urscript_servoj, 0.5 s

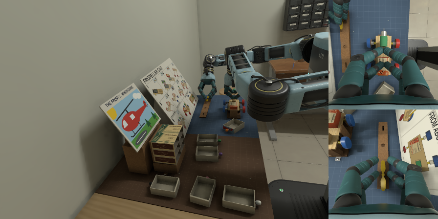R joints 72 48 -70 75 -62 75 -160, 556 -162 46, -1 71 -71, 100 0 0, 17, tips 19 -17 132, 19 16 131, -19 16 131, -19 -17 131. L joints 84 26 -75 107 -88 79 -100, 413 -47 99, 0 -42 -91, -100 0 0, 0, tips 18 6 131, 19 -7 131, -19 -5 130, -19 9 130. Torso joints 564. Base. Camera 407 847 450, 35 -84 -41, -94 -32 -14
servoj([1.2501, 0.8299, -1.2243, 1.3065, -1.0753, 1.3043, -2.7982]) # right
rq_move(216) # right
set_thumb([0.019, -0.017, 0.132]) # right
set_index([0.019, 0.016, 0.131]) # right
set_middle([-0.019, 0.016, 0.131]) # right
set_ring([-0.019, -0.017, 0.131]) # right
servoj([1.4649, 0.4586, -1.3134, 1.8628, -1.5307, 1.3720, -1.7486]) # left
rq_move(255) # left
set_thumb([0.018, 0.006, 0.131]) # left
set_index([0.019, -0.007, 0.131]) # left
set_middle([-0.019, -0.005, 0.130]) # left
set_ring([-0.019, 0.009, 0.130]) # left
set_torso([0.564])
set_base([0.000, 0.000, 0.0000])

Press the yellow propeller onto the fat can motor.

servoj([1.2420, 0.8267, -1.2258, 1.3010, -1.0782, 1.2975, -2.8065]) # right
rq_move(242) # right
set_thumb([0.019, -0.011, 0.132]) # right
set_index([0.019, 0.010, 0.131]) # right
set_middle([-0.019, 0.011, 0.131]) # right
set_ring([-0.019, -0.012, 0.131]) # right
set_thumb([0.018, 0.005, 0.130]) # left
set_index([0.019, -0.003, 0.129]) # left
set_middle([-0.019, -0.001, 0.129]) # left
set_ring([-0.019, 0.005, 0.129]) # left
set_base([0.000, 0.000, 0.0003])
